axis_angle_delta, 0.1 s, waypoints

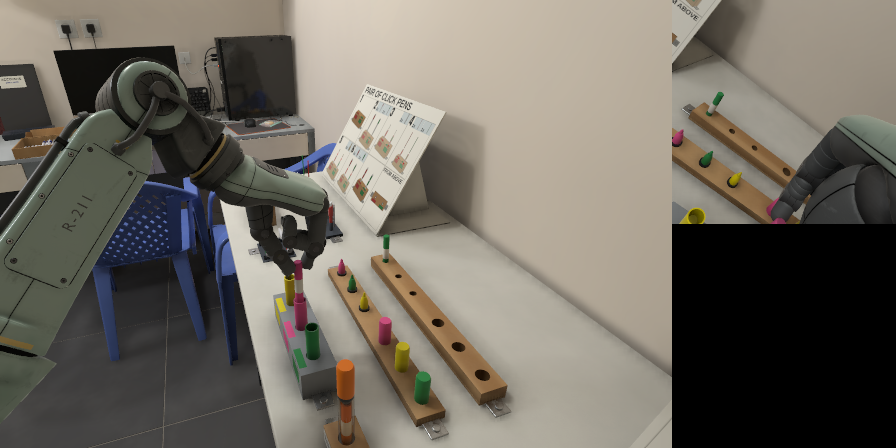R 343 444 157, 7 3 -100, 92 39 8, 0, tips 20 45 149, 22 70 150, 8 54 76, -13 51 67. Camera 435 -18 450, -7 89 -45, 100 7 -2

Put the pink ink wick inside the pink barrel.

position: 0.0 0.0 -3.5; rotation: -0.47 0.00 -0.88 0.5; thumb: 0.1 0.9 -0.3; index: 0.1 -0.9 -0.3; middle: 0.0 -0.1 0.0; ring: 0.0 0.0 0.0
